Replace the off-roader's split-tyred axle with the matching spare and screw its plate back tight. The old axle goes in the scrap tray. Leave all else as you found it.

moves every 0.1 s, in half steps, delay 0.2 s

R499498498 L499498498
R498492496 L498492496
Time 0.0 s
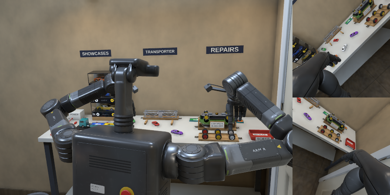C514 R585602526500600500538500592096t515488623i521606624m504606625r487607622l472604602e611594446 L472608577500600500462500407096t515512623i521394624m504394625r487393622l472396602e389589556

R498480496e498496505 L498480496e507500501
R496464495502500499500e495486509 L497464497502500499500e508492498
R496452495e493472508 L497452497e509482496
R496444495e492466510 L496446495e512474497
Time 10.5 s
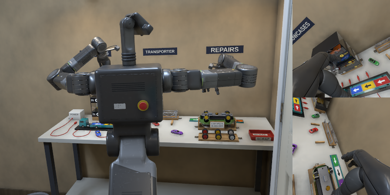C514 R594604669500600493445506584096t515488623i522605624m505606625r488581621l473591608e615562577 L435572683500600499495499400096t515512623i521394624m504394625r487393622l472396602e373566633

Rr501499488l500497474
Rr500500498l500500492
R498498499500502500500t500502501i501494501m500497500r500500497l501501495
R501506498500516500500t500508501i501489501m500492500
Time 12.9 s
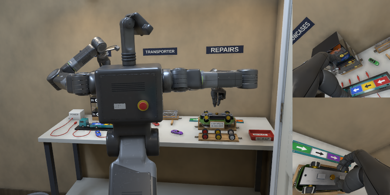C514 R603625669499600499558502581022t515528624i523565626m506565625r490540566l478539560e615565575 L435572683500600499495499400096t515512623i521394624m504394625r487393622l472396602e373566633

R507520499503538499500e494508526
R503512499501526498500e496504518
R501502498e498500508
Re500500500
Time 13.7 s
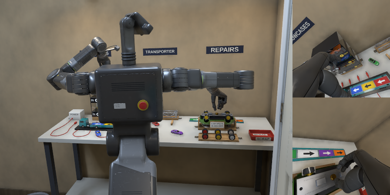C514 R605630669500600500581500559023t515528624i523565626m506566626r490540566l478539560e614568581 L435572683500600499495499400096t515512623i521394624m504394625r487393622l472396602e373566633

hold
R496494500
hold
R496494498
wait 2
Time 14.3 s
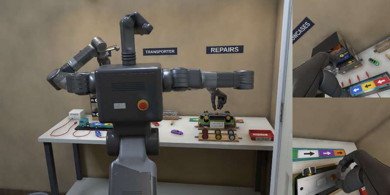C514 R605630669500600500581500559023t515528624i523565626m506566626r490540566l478539560e614568581 L435572683500600499495499400096t515512623i521394624m504394625r487393622l472396602e373566633

hold
R495514496
R492528494
R491536496
R495532497
R499520497
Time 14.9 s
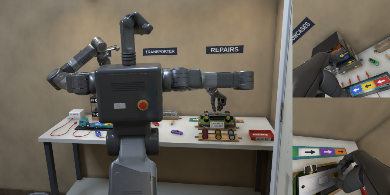C514 R604633668500600499581500559023t515528624i523565626m506566626r490540566l478539560e614569581 L435572683500600499495499400096t515512623i521394624m504394625r487393622l472396602e373566633

R499506497
hold
hold
R498500499
Ri500501500
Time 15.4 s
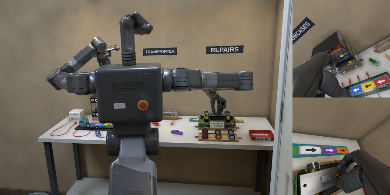C514 R604637668500600500581500559023t515528624i523565626m506566626r490540566l478539560e613570582 L435572683500600499495499400096t515512623i521394624m504394625r487393622l472396602e373566633

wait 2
Rt500505500i500495500m500494500
R498498499500498500500
Rt500505500i500494500m500494500
R498496499500496500500t500505500i500494500m500494500
R496496498500494500500t500505500m500499500
R496498498502490501500t500505498i500497499m500497498l501500499
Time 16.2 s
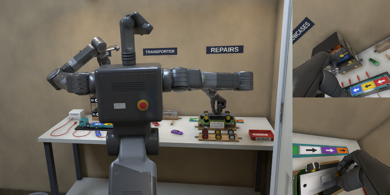C514 R604637668500600500580500560013t515532625i524560626m506560626r490540566l478539560e613570582 L435572683500600499495499400096t515512623i521394624m504394625r487393622l472396602e373566633

R497498496502482501500t501513495i499494497m499493496r500500497l501500497
R499498497500470500500t502519493i498491496m499489495
R498496499500458500500t502519493i498490496m499489495r500500497l501500497
R499496497500448500500t500513495i498493497m500492496r500500497l501500497
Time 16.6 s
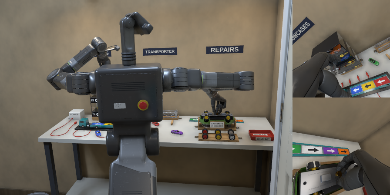C514 R604637668500600500576500565010t516534624i524559626m506560626r490540565l479539559e614569580 L436572683500600499495499400096t515512623i521394624m504394625r487393622l472396602e373566633

R499496497500438500500
R499496497500430500500r500500497l500500498
R499496497500428500500t500516494i499492497m500492496r500500497l500500498
R499496497500430500500t500518494i499491497m500491496l500500498
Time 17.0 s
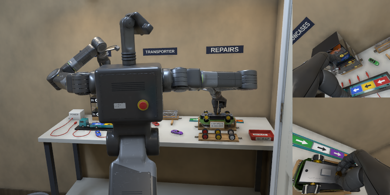C514 R604637668500600499544501590009t516534624i523558625m506558625r490540561l479539555e615566573 L436572683500600499495499400096t515512623i521394624m504394625r487393622l472396602e373566633

R498496499502432501500t500520492i498490496m500490495r500501497l500501498
R500496500502432501500
R500496500500432500500l500501499
R500496500501432498500r500501499l500501499
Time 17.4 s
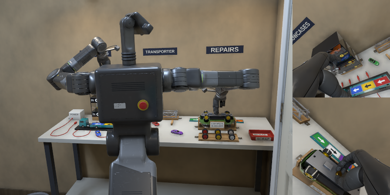C514 R604637668500600499504501600009t516535624i524558625m506559625r490540558l479540553e616565570 L436572683500600499495499400096t515512623i521394624m504394625r487393622l472396602e373566633

R498496499501426498500
R498496499500418500500
R498496499500412500500t499519493m499489495r499501499l500501499e490516555
R497496501500402500500
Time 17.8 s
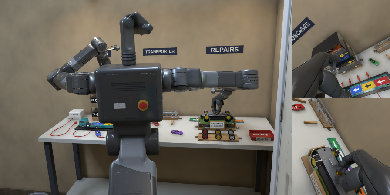C514 R604637668501600500459500591009t517535623i524558625m507559625r490541557l478541551e615567573 L435572683500600499495499400096t515512623i521394624m504394625r487393622l472396602e373566633

R497496501500396500500
R497496501500392500500
R496496500498390499500
R496496500498388499500
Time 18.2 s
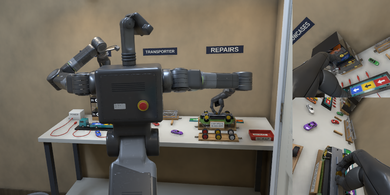C514 R605637668500600500413500549009t516535623i524558625m506559625r490542556l478542551e612571587 L436572683500600500495500400096t515512623i521394624m504394625r487393622l472396602e373566633

R496496498498398499500
R496496498498436499500
hold
hold
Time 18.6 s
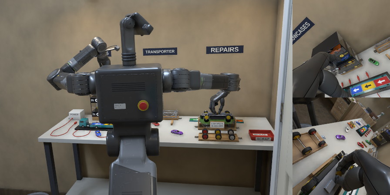C514 R605637669499600501402499479008t516535624i524558625m506558625r490542556l478542551e602575608 L436572683500600499495499400096t515512623i521394624m504394625r487393622l472396602e373566633

R497496496
R496496498499498497500
Rt498519493i498491497m500490495r500501500
Rt499509497i499496499m500495498
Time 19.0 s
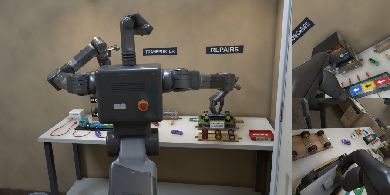C514 R604637669499600501405499468009t516535624i524558625m506558625r490542556l478542551e599575611 L436572683500600499495499400096t515512623i521394624m504394625r487393622l472396602e373566633

Rt500499500i500500499m500501500r500499500
Ri500501500r500499500
Rt500499500i500501500m500502500
Rt500498500i500502500m500502500
Rt500497500i500503500m500503500
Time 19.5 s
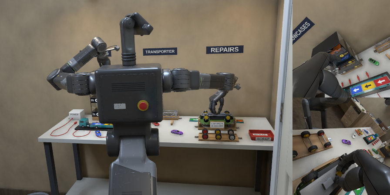C514 R604637669500600500406500467013t516533624i524560625m506560625r490542556l478542551e599575611 L435572683500600499495499400096t515512623i521394624m504394625r487393622l472396602e373566633

Rt500497500m500503500
Rt500499500m500503500
Rm500503500
Rm500503500
R497490496
R497480496m500503501e505486498
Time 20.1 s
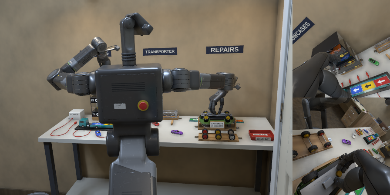C514 R604637669500600500406500467018t516530624i524563625m506562625r490542556l478542551e599575611 L436572683500600499495499400096t515512623i521394624m504394625r487393622l472396602e373566633

R499470497m500503501r500500501l500500501
R498464499t499499500i500501500m500501500r500499502l500498504
R498472499r500499505l501498506
R498484499i500501500m500499500l501499503
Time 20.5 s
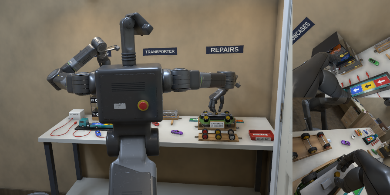C514 R604634668500600500406500467019t516530624i524563625m506566625r490542556l478542551e600573611 L435572683500600499495499400096t515512623i521394624m504394625r487393622l472396602e373566633

R499494497r500501505l501498503
Rr500500505l501498503
hold
hold
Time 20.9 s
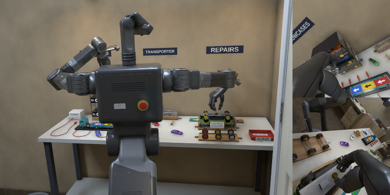C514 R604631669500600500406500467020t515529624i524564625m506565625r490541562l479539556e600572610 L435572683500600499495499400096t515512623i521394624m504394625r487393622l472396602e373566633

Rr500500501l500501501
hold
R497498496
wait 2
R499496497
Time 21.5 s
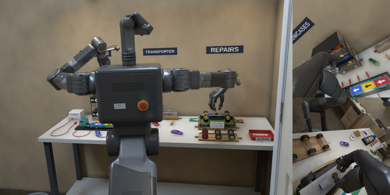C514 R604631668500600500406500467020t515529624i524564625m506565625r490541566l479539559e601572610 L435572683500600499495499400096t515512623i521394624m504394625r487393622l472396602e373566633

Rt500497501i500503501m500499499
Rt499488503i498514503m500490492
Rt499474502i496527502m499481476
Rt500469499i493533498m500479463
Rt501471496i494526495m500490461
Rm501498475
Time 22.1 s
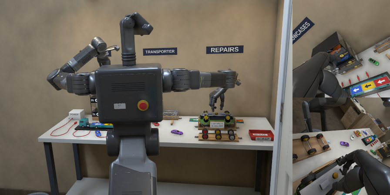C514 R604631668500600500406500467047t514506626i520591628m505545600r490541566l479539559e601572610 L435572683500600499495499400096t515512623i521394624m504394625r487393622l472396602e373566633

Rt500491498i497506498m501500491
Ri499502500m501501496
hold
Rm500501498
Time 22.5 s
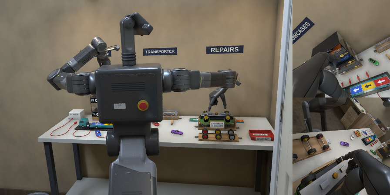C514 R604631668500600500406500467071t515488623i515606623m506543577r490541566l479539559e601572610 L435572683500600499495499400096t515512623i521394624m504394625r487393622l472396602e373566633

R496498498500508500500t500509501i499496501
R496498498500532500500t500515502i499491502
R499496497500562500500t500516501i500488501
R500496496500590500500t500513500i500491499
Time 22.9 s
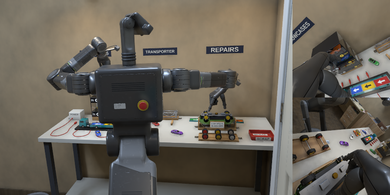C514 R604631668500600500404500471065t515493624i515602625m506544574r490541566l479539559e601572609 L435572683500600499495499400096t515512623i521394624m504394625r487393622l472396602e373566633

R499496497500608500500t500511500i500495499e553484388
R499496497502614501500t500513500i500493499
R496496498502614501500t500513500i500489500
R496496498502604501500t500510500i500489500
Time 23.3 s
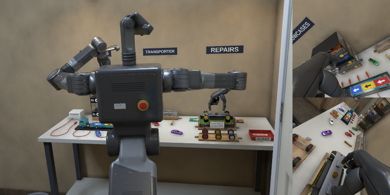C514 R605631668501600499405501531042t515510624i515590625m506544574r490541566l479539559e609571594 L436572683500600499495499400096t515512623i521394624m504394625r487393622l472396602e373566633

R496496498502596501500t500508500i500488500
R498496499502588501500t500507500i500488500
R496496498502580501500t500499500i500498500
R496498498500574500500t501506499i501492499m500500499r500500499l500500499
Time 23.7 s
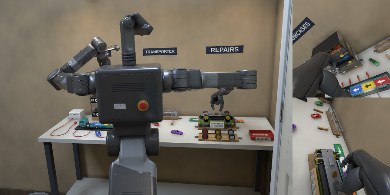C514 R605631668500600499454501589020t515524625i515573625m506544574r490541566l479539559e615565573 L435572683500600499495499400096t515512623i521394624m504394625r487393622l472396602e373566633

R496498498500574500500t500502500i500495500m500500501r500500501l500500501
R497496501500574500500t501506499i501493499m500499500r500499500l501500500
R497496501502574501500t500499500i499500500m500500501r500500501l500500501
R499496502500576500500t500503499i500497499
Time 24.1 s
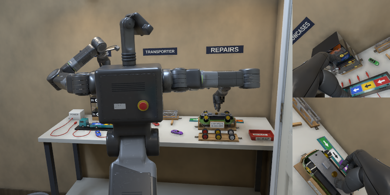C514 R604631668500600499502501600013t515527624i516567625m506543574r490540566l479539559e616564569 L435572683500600499495499400096t515512623i521394624m504394625r487393622l472396602e373566633

R499498502500586500500t499498501i499502501
R499498502501598498500t500502500i500498500e494512550
R498498499501608498500t501507498i501492498m500500497r500500497l501500498
R500496500501612498500t500499500i499500500m499500500r500499500l501500500
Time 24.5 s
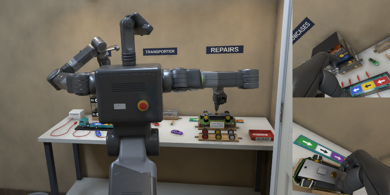C514 R604631668499600499556501583012t515528624i515567625m506544574r490540566l478539560e615566574 L436572683500600499495499400096t515512623i521394624m504394625r487393622l472396602e373566633

R498498499500616500500i499503501m500500501r500500501
R498498499498618499500r500500501l500500501e466524599
R496498498497620501500
R498496499498618499500
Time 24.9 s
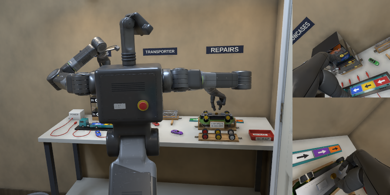C514 R605631668499600501595500530012t515528624i515566625m506544574r490540566l479539560e613569586 L435572683500600499495499400096t515512623i521394624m504394625r487393622l472396602e373566633

R496498498497618501500e452518588
R497500496497614501500e455502576
R497496496498578499500
hold
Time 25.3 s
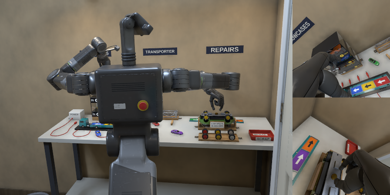C514 R604631668500600500583501444013t515527624i515567626m506544575r490540566l479539560e602573607 L435572683500600499495499400096t515512623i521394624m504394625r487393622l472396602e373566633

hold
R499496497500500500500
hold
hold
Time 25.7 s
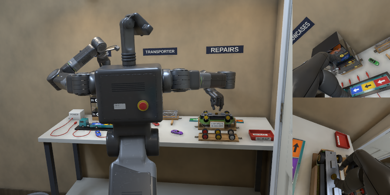C514 R604631668500600500574500432013t515527624i515567626m506544575r490540566l479539560e601573610 L435572683500600499495499400096t515512623i521394624m504394625r487393622l472396602e373566633

hold
hold
R498498499
R498500499
hold
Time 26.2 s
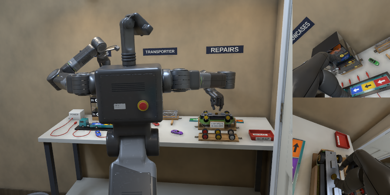C514 R604631668500600500574500432013t515527624i515567626m506544575r490540566l479539560e600573610 L435572683500600499495499400096t515512623i521394624m504394625r487393622l472396602e373566633

hold
hold
R497510501
R495522502
R495528502
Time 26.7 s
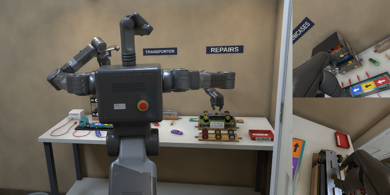C514 R604631668500600500574500432013t515527624i515567626m506544575r490540566l479539560e600573610 L435572683500600499495499400096t515512623i521394624m504394625r487393622l472396602e373566633

R496524498e496504503
R497514496502500501500
R499504497
hold
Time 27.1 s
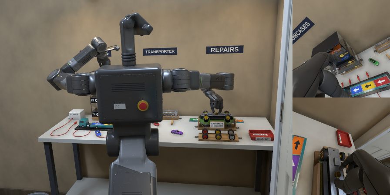C514 R604637669500600499574500432013t515527624i515567626m506544575r490540566l479539560e599575611 L435572683500600499495499400096t515512623i521394624m504394625r487393622l472396602e373566633

hold
hold
Rt500505500i501494500
R498498499500498500500
R498498499500496500500t500505500i501493500
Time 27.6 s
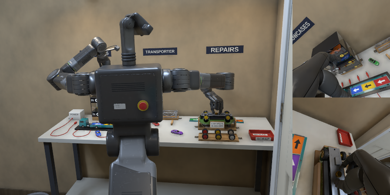C514 R604637669500600500574500432013t515527624i515567626m506544575r490540566l479539560e599575611 L435572683500600499495499400096t515512623i521394624m504394625r487393622l472396602e373566633

R498498499500490500500t500504500i500498499
R498498499500480500500t500502499i500495498m500500499
R498498499500464500500t500506498i501491497m500500498r500500498l500500498
R499498497500432500500t501510497i503486496m500500497r500500497l501500497
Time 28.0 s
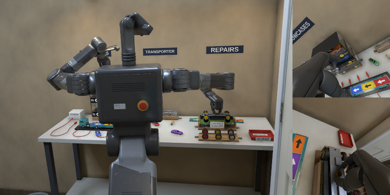C514 R604637669500600500577500436006t515532625i515562626m506544575r490540566l479539560e600575610 L435572683500600499495499400096t515512623i521394624m504394625r487393622l472396602e373566633

R499496497502402501500t501509497i502488496m500500497r500500497
R498496499502384501500t500508498i501490497m500500497r500500497l501501497e547476420
R498496499501382498500t501506498i501492498m500500497r500500497
R496496498501384498500t500508498i501491498m500500497r500500497l500500498
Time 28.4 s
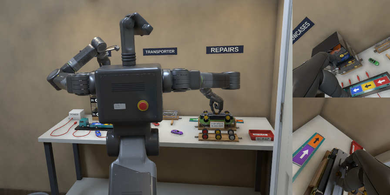C514 R604637669499600500600501492005t515532624i516560625m506544571r490540563l479539556e607572599 L435572683500600499495499400096t515512623i521394624m504394625r487393622l472396602e373566633

R497498496500382500500t501507498i501493498m500500497r500500497l500500498
R497498496500380500500t501506498i501494498m500500497l500500498
R499498497502384501500t500507498i501492497m500500497r500501498l500501498
R499496497502396501500t500508498i501491497m500500497l500501498
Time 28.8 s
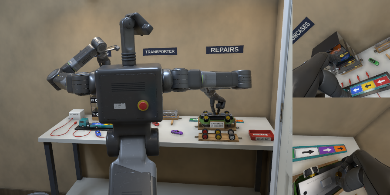C514 R604637669500600499581500558005t515532624i515560626m507544568r490540559l479540554e612569586 L435572683500600499495499400096t515512623i521394624m504394625r487393622l472396602e373566633

R499498497501412503500t500509498i502489497m500500497r500501498
R498498499499420502500t500511497i502488496m500501498l500501499
R500498500500428500500m500501498r499501499l500501499
R500498500502432501500i502487496
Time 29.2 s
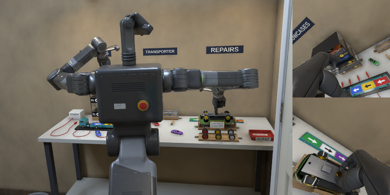C514 R603637669500600499519501598005t515533624i516561625m507544564r490541557l478541552e616565572 L435572683500600499495499400096t515512623i521394624m504394625r487393622l472396602e373566633

R501496498502434501500r499501499
R501496498500432500500r500502499
R500498500500430500500
R499498502500428500500e495504538
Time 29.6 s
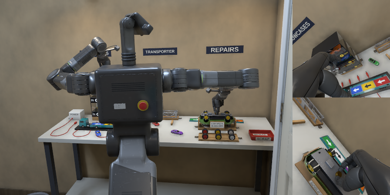C514 R604637669501600500474500596005t516533624i516560625m507545563r490542556l478542551e616565572 L435572683500600499495499400096t515512623i521394624m504394625r487393622l472396602e373566633

R499496502500422500500
R499496502500404500500e484526572
R497498501499390502500
R498498499499382502500
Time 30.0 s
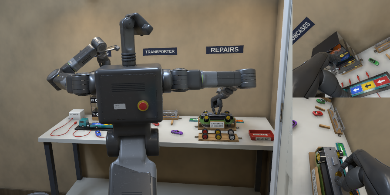C514 R604637669501600500428501569005t516533624i516560625m507545563r490543556l478542551e614567581 L435572683500600500495500400096t515512623i521394624m504394625r487393622l472396602e373566633

R498498499497380501500
R496498500498378499500e434514630
R496498500498392499500
R496496500498434499500
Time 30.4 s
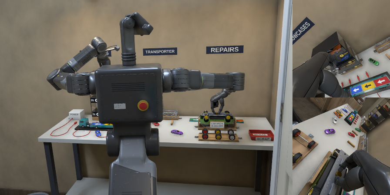C514 R604637669500600501400500506005t516533624i516560625m507545563r490543556l478542551e608573597 L435572683500600499495499400096t515512623i521394624m504394625r487393622l472396602e373566633

hold
hold
hold
R498498499498502499500t499510497i502489497
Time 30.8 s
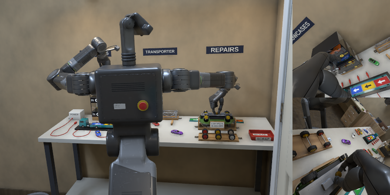C514 R604637669500600501405500467005t516532624i516560625m507545562r490543556l478542551e599573611 L436572683500600499495499400096t515512623i521394624m504394625r487393622l472396602e373566633

R498496499500508500500t499505499i500495499
R498488499500522500500t500499500i499500500
R498480499500540500500t500499500i500501500
R498482499500572500500t500498500i500501500e547482429
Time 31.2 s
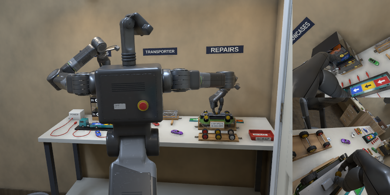C514 R604637669500600500404500471006t516532624i516561626m507545562r490543556l478542551e599573611 L435572683500600499495499400096t515512623i521394624m504394625r487393622l472396602e373566633

R499490497500600500500t500497500i500502500
R498494495500618500500t499496500i499505499m500499505r500498504l500498504
R498494495500622500500m500499504r500499503l500499503
R497496496502612501500m500499507r500498506l501498506
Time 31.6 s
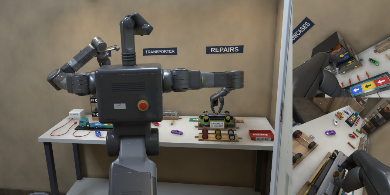C514 R604635669501600500403501522009t516529624i516563626m507545563r490543556l478542551e608571598 L435572683500600499495499400096t515512623i521394624m504394625r487393622l472396602e373566633

R496498498502600501500i500502500l501500503
R496498498502590501500m499501504r500500504l500500503
R496496498502580501500m499500502r500500502l500500502
R498496499502574501500m500500502r500500502
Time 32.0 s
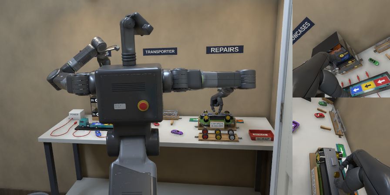C514 R604635669501600499444501583013t515527624i515567625m507544570r490541562l479540557e615567578 L435572683500600499495499400096t515512623i521394624m504394625r487393622l472396602e373566633

R498498499500570500500m500500502r500500502
R498498499500570500500m500500502r500500502l501500501
R496498498500570500500m500500502r500499501
R498496499500572500500r500499501
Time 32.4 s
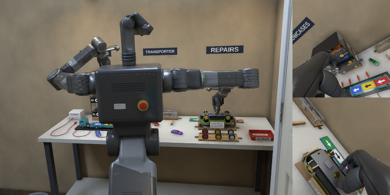C514 R604635669500600499496501600013t515527624i515567625m506544573r490541565l479540559e616564571 L436572683500600499495499400096t515512623i521394624m504394625r487393622l472396602e373566633

R499496502500576500500
R499498502501588498500e496506536
R497498501501602498500
R499496502501612498500
